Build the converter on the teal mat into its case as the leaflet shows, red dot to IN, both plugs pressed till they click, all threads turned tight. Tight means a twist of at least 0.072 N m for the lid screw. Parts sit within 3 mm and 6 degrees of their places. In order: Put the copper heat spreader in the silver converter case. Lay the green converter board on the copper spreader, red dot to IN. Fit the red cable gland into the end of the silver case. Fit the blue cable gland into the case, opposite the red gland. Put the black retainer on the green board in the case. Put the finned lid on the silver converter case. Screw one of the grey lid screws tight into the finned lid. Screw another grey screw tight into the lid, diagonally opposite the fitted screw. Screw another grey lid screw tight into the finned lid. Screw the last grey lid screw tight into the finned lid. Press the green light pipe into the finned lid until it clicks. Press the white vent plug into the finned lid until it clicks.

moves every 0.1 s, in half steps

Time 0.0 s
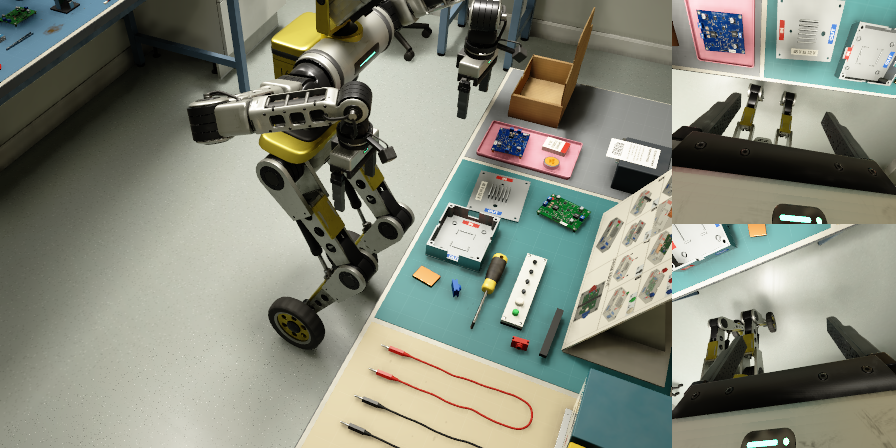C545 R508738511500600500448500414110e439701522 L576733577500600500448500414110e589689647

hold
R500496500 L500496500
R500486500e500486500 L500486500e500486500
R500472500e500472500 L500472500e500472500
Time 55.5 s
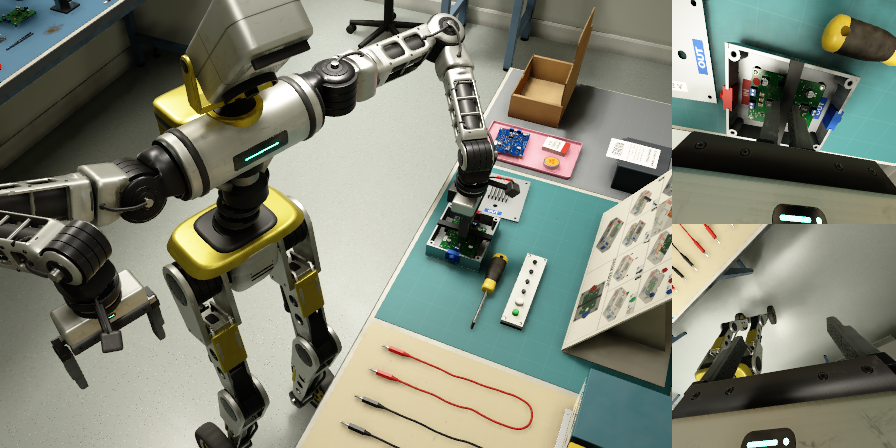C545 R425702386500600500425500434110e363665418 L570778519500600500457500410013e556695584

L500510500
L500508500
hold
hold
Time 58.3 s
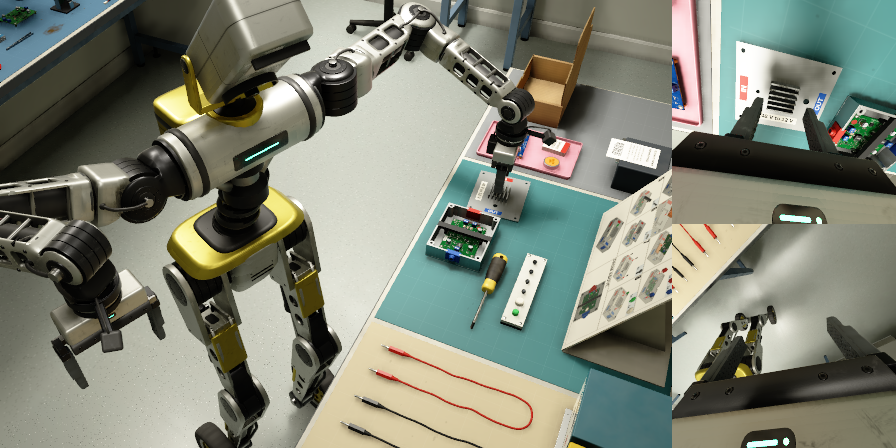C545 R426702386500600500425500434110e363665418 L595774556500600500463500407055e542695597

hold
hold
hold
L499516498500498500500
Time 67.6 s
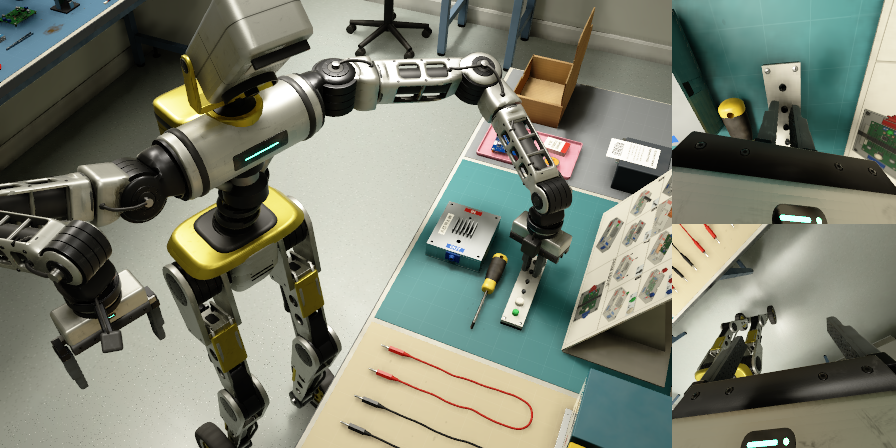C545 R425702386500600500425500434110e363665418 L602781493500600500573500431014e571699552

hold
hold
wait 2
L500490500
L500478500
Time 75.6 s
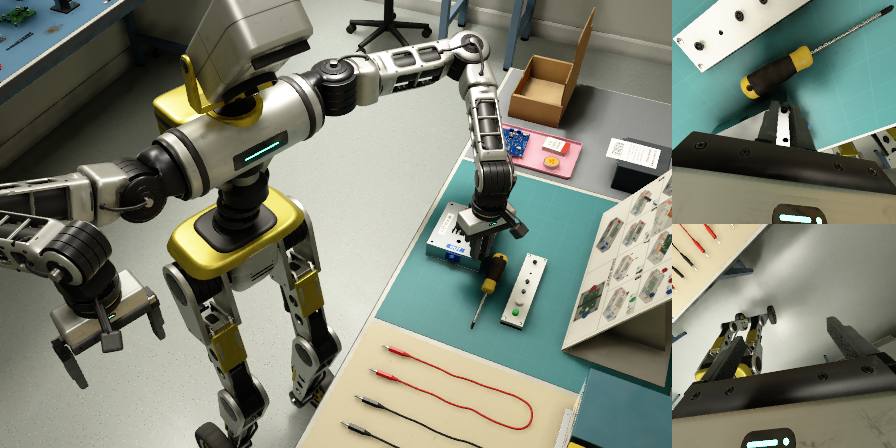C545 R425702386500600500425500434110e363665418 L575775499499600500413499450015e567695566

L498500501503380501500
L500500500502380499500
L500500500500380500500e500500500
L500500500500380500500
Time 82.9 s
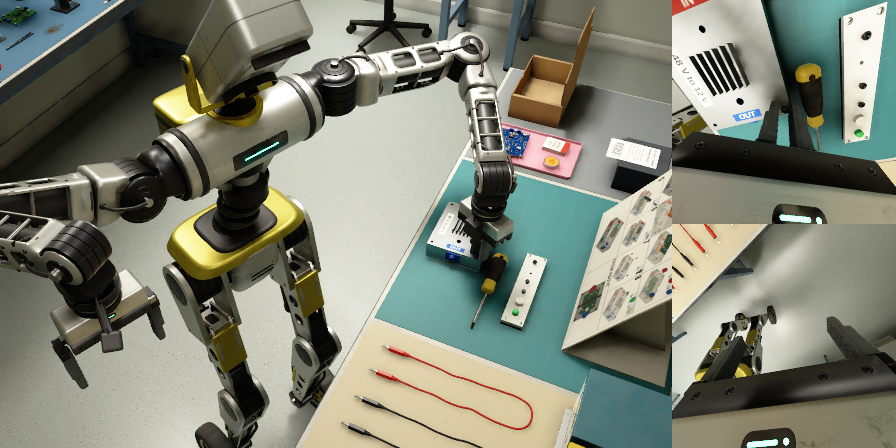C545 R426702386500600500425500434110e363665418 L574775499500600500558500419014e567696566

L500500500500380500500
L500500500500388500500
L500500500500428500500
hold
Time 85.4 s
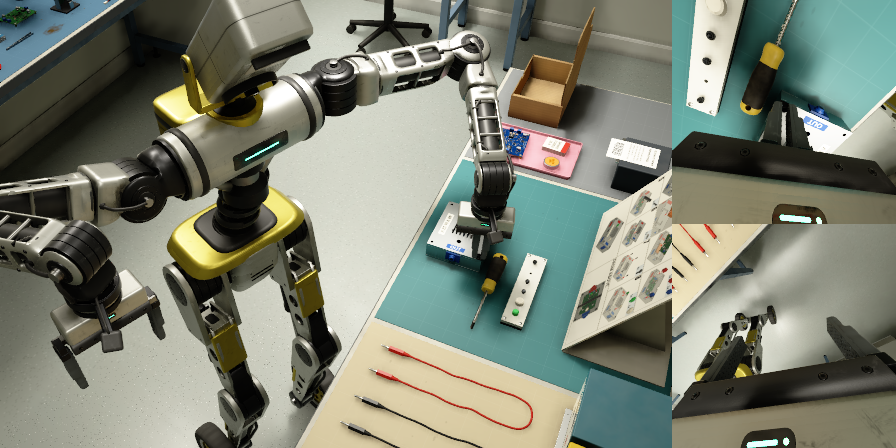C545 R426702386500600500425500434110e363665418 L575775499500600500405500531007e567695566

L499502498498622501500
L499502498500620500500e503496496
L499502498500620500500
L499502498498620501500
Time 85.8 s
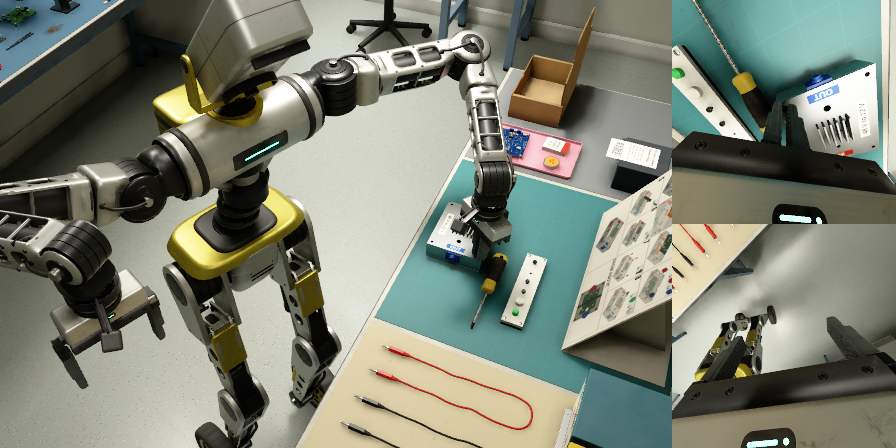C545 R425702386500600500425500434110e363665418 L575775499500600501465499594007e567694566

L499502498498620501500
L499502498498620501500
L500502500500620500500e502496499
L500502500500620500500
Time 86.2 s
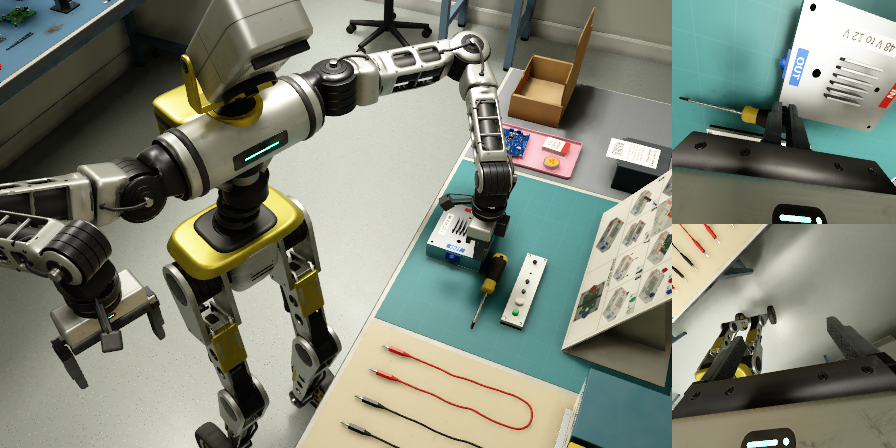C545 R425702386500600500425500434110e363665418 L575775499500600500551500586007e567694566

L500502500498620501500
L500502500498612501500
L500502500500570500500
L500502500500526500500
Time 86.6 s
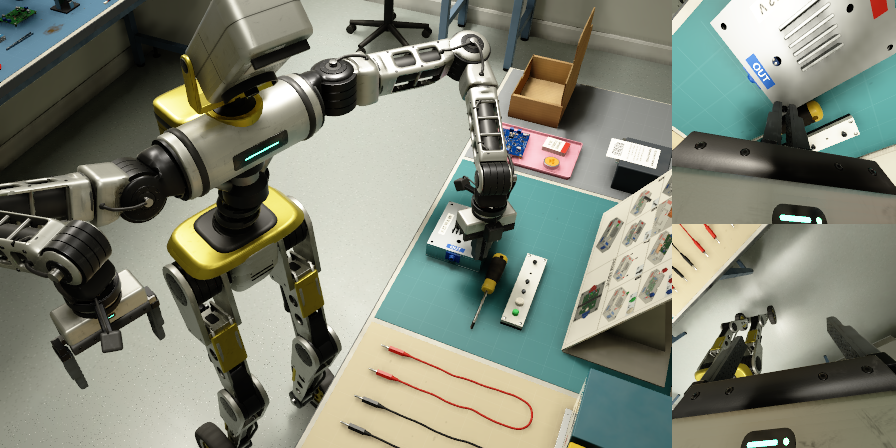C545 R425702386500600500425500434110e363665418 L575775499499600500596500529007e567695566

hold
hold
L500502500500498500510
L500502500500490500508
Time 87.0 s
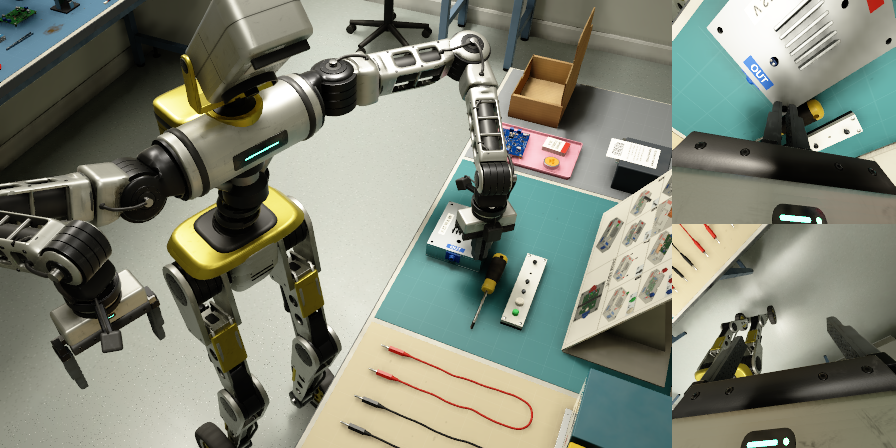C545 R425702386500600500425500434110e363665418 L575775499499600500596500527009e567695566

L500502500500448500500e502496499
L500500500500404500500
L500498500500384500500
L500500500500380500500
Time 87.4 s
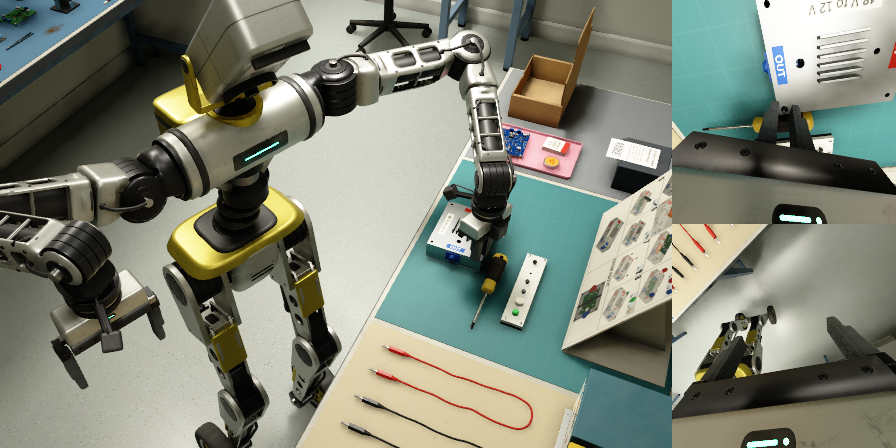C545 R425702386500600500425500434110e363665418 L574775499499600500565501576015e567694566

L500500500502380499500e502498499
L500500500503380501500
L500500500500380500500
L500500500500378500500
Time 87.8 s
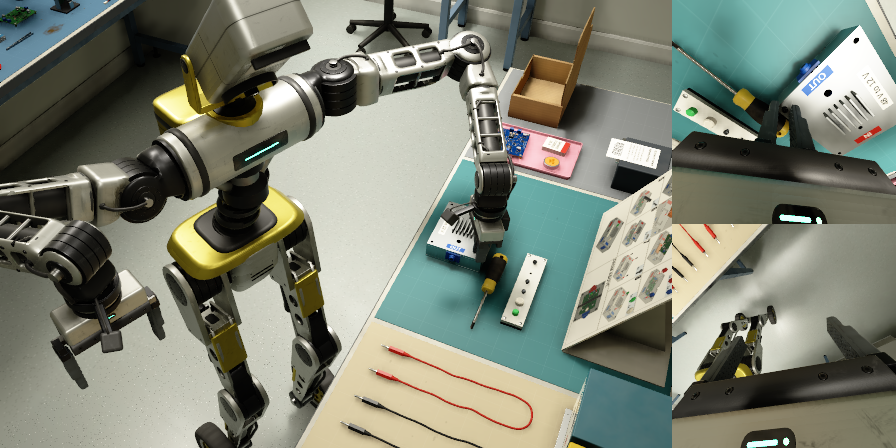C545 R425702386500600500425500434110e363665418 L574775499499600500493500600015e567695566

L500500500500378500500e502496499
L500500500500380500500
L500500500500380500500
L500500500501380502500
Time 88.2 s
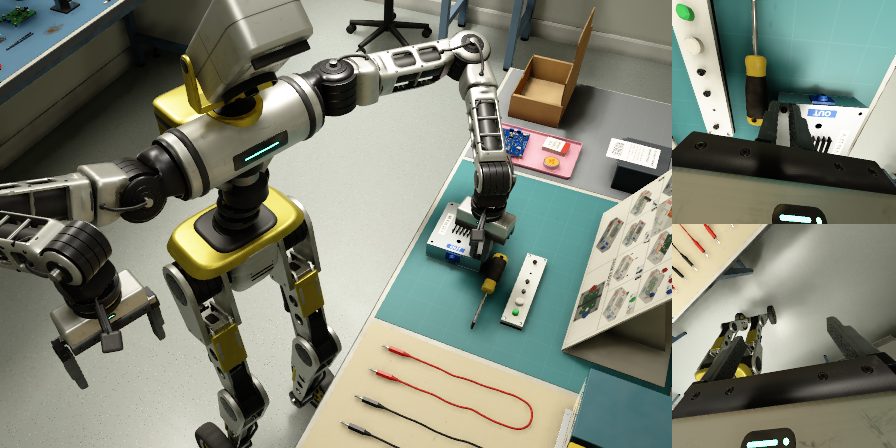C545 R425702386500600500425500434110e363665418 L574776499500600500412500547015e567695566

L500500500501380502500
L500500500502380499500
L500500500502380499500e503496496
L500500500500380500500
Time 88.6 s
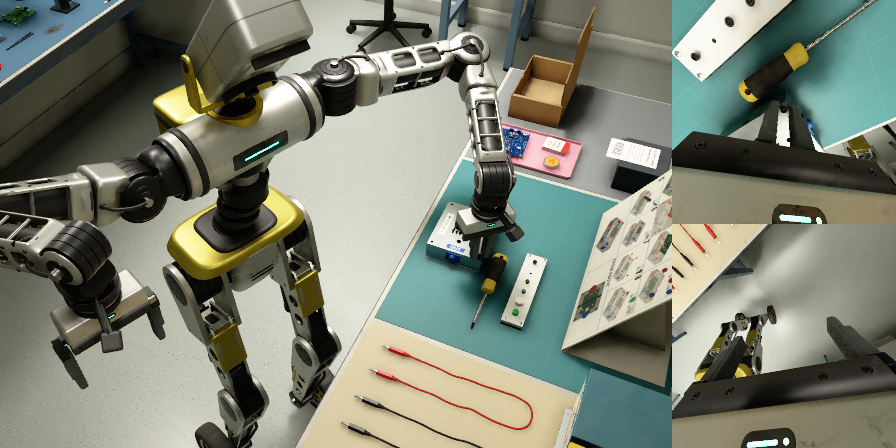C545 R426702386500600500425500434110e363665418 L574775499500600500404500471015e567695566

L500500500500380500500
L500500500500380500500
L500500500500380500500
L500500500500378500500
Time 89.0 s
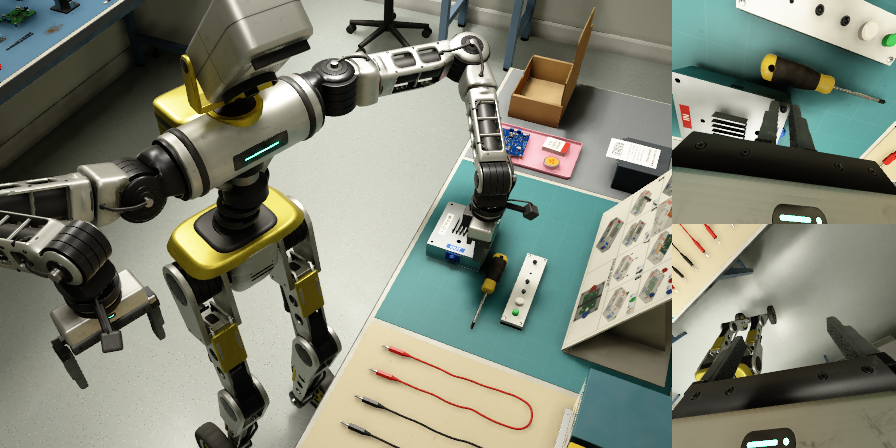C545 R426702386500600500425500434110e363665418 L574775499500600500473500404015e567696566

L500500500500378500500e502496499
L500500500500380500500
L500500500500380500500
L500500500501380502500
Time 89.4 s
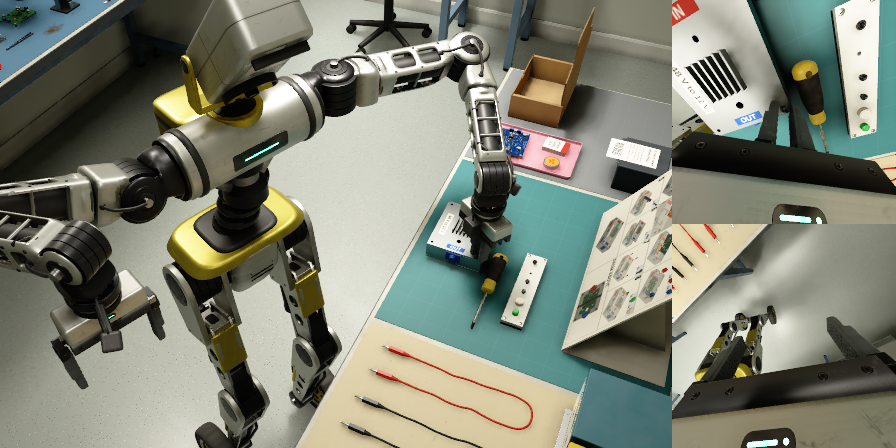C545 R425702386500600500425500434110e363665418 L574775499500600500550500413015e567696566

L500500500500380500500
L500500500500388500500
L500500500500430500500
L500500500500474500500
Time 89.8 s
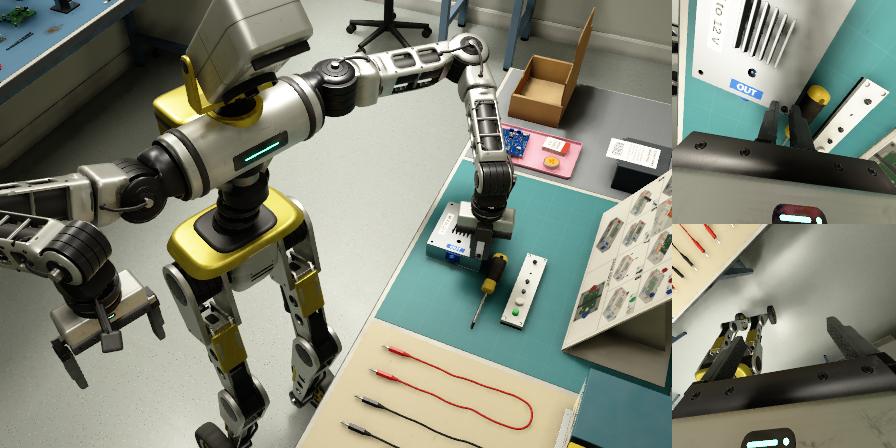C545 R425702386500600500425500434110e363665418 L574775499499600500598501481015e567696567

hold
hold
L500500500500502500485
L500500500500510500500
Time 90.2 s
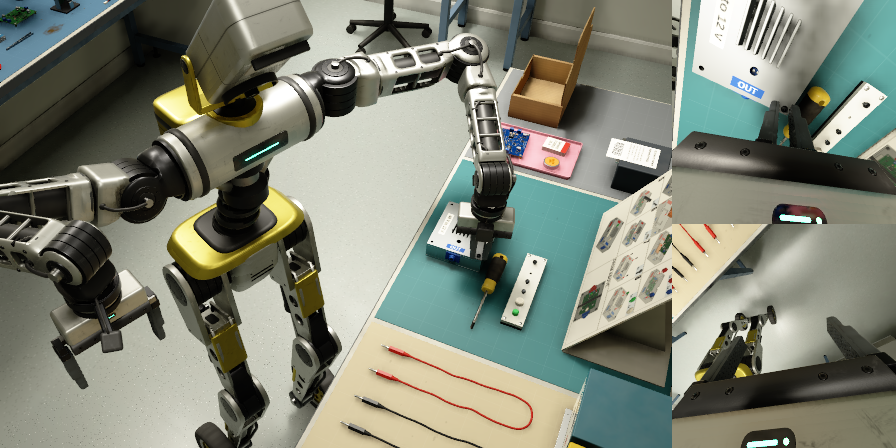C545 R425702386500600500425500434110e363665418 L574775499500600500598500482008e567696567

L500500500500552500500e503492496
L500500500500596500500
L500500500500616500500
L500500500500620500500
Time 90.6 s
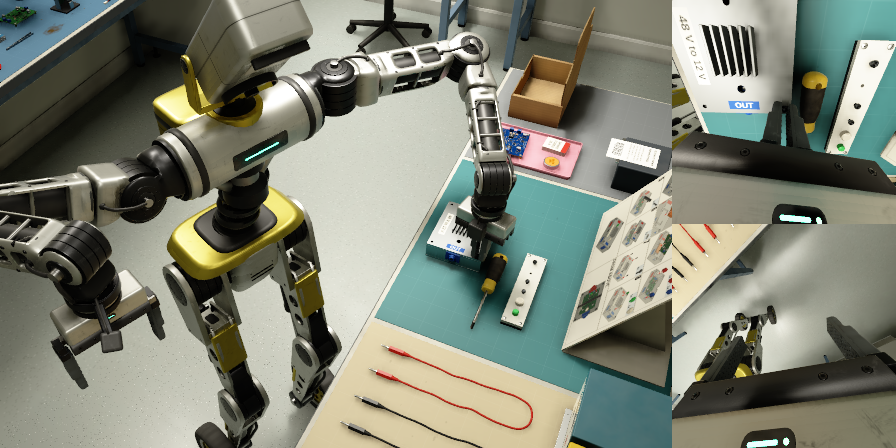C545 R425702386500600500425500434110e363665418 L574775499499600500572500431008e567696566

L500500500500620500500
L502500499500620500500
L502500499498620501500e502494499
L502500499498620501500
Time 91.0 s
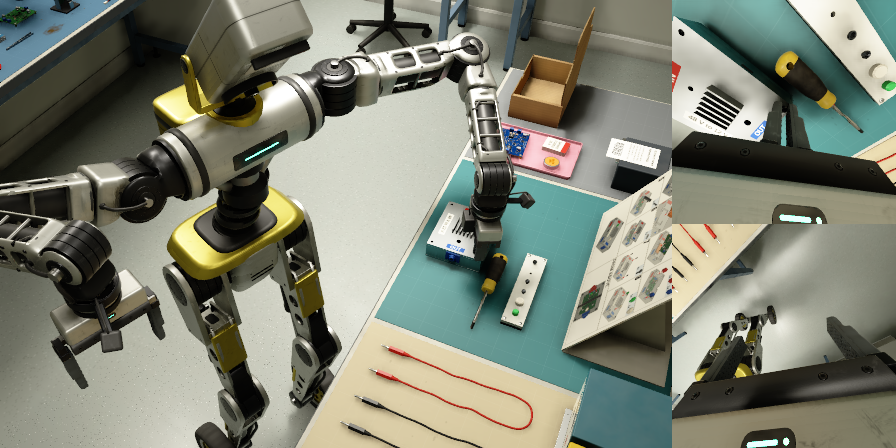C545 R425702386500600500425500434110e363665418 L574776499499600500491500400008e567696566

L502500499499620498500
L502500499499620498500
L502500499498622501500
L502500499498622501500e502494499
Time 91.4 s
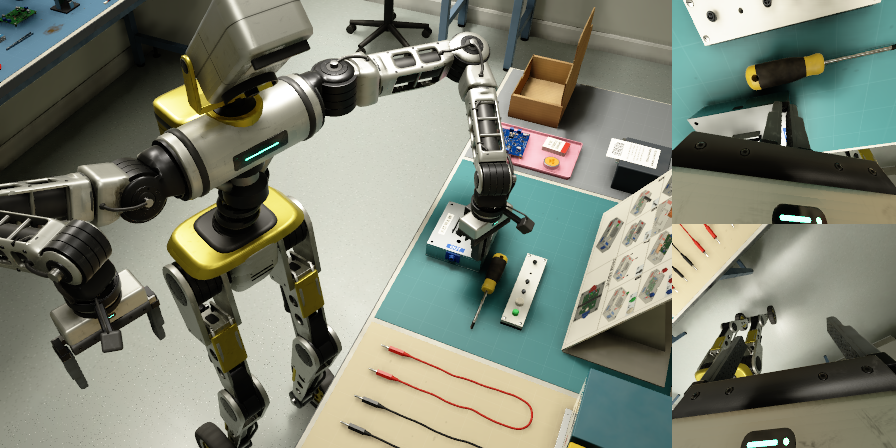C545 R425702386500600500425500434110e363665418 L574776499499600500416499445008e567696566

L501500497497620499500
L501500497499620498500
L501500497499620498500
L499500498500620500500
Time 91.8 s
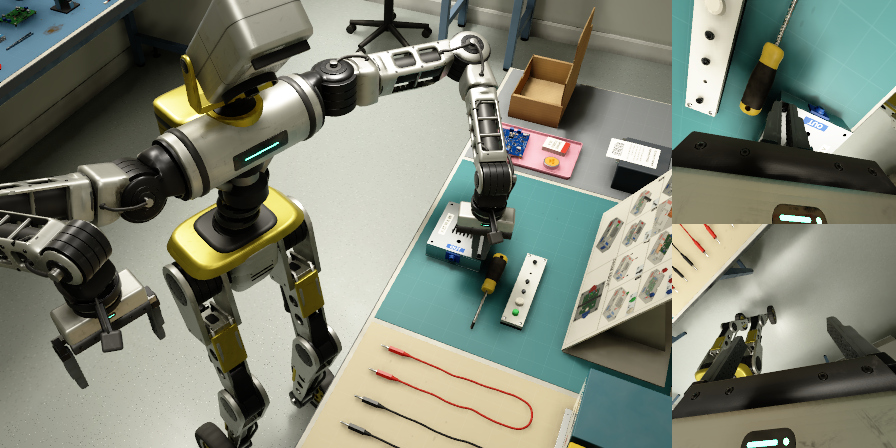C545 R426702386500600500425500434110e363665418 L574776499499600500402499520008e567695566

L499500498498620501500
L499500498498620501500e502494499
L499500498498620501500
L499500498500622500500
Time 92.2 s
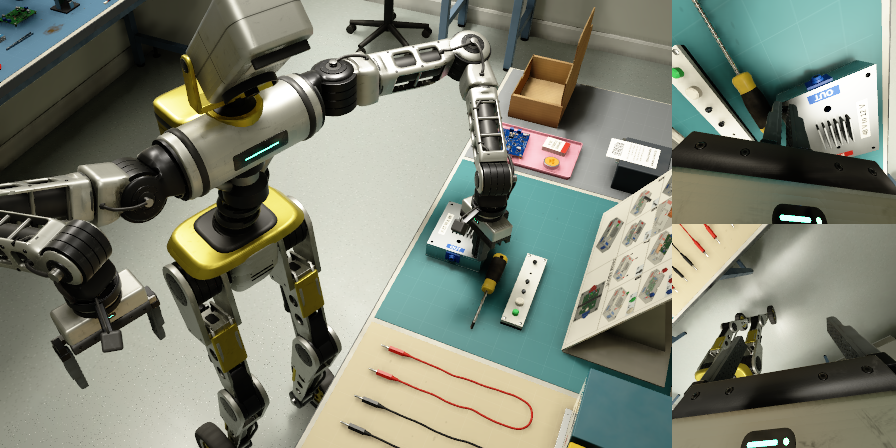C545 R426702386500600500425500434110e363665418 L575776499499600500465499594008e567694566

L499500498500622500500
L499500498498620501500
L500500500498620501500e502494499
L500500500498620501500
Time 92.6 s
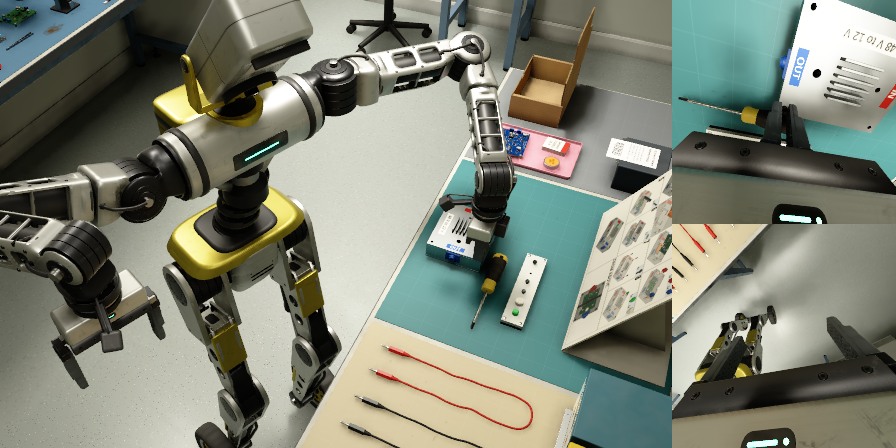C545 R426702386500600500425500434110e363665418 L575776499499600500551500586008e567694565

L500500500498620501500
L500500500498612501500
L500500500500570500500
L500500500500526500500
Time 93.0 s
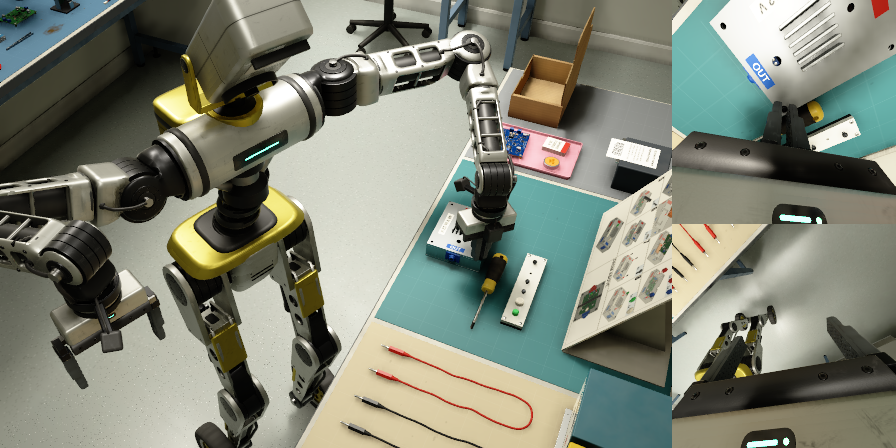C545 R425702386500600500425500434110e363665418 L574776499499600500596501528008e567694565

hold
hold
L500500500500498500510
L500500500500490500507
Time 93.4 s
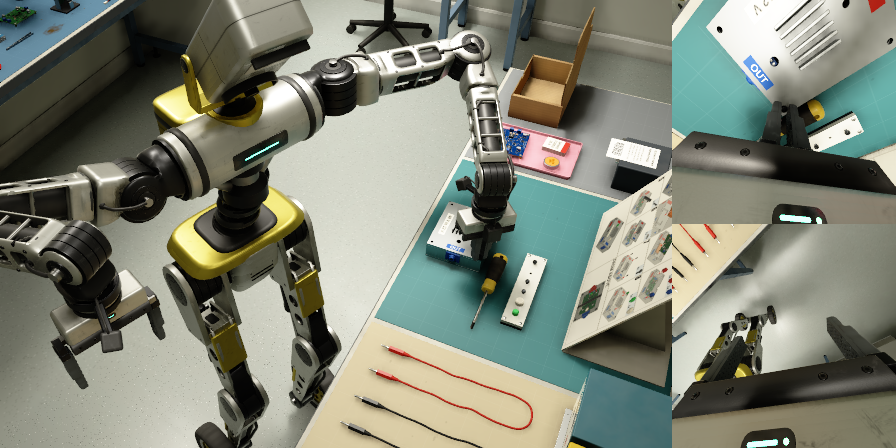C545 R425702386500600500425500434110e363665418 L574776499499600500596501527018e567694566

L500500500500450500500
L500500500500404500500
L500500500502384499500e502498499
L498500501502380499500
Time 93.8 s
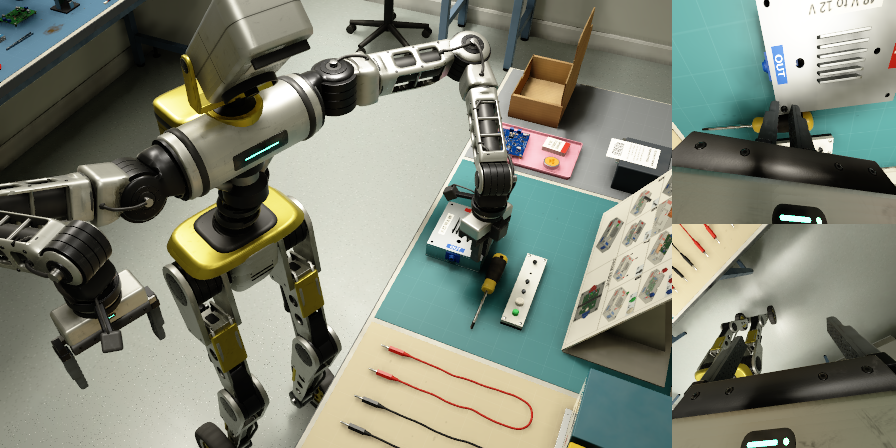C545 R426702386500600500425500434110e363665418 L575776499499600500565500576015e567695566

L500500500500380500500
L501500502500380500500
L500500500500380500500e502496499
L500500500500380500500
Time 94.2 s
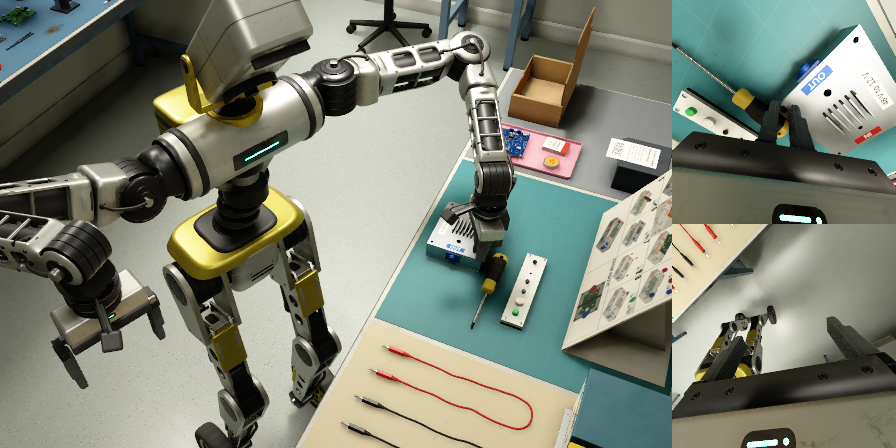C545 R426702386500600500425500434110e363665418 L574776499500600500482500598015e567695566

L500500500500380500500
L500500500503378501500
L500500500501378502500
L500500500500380500500
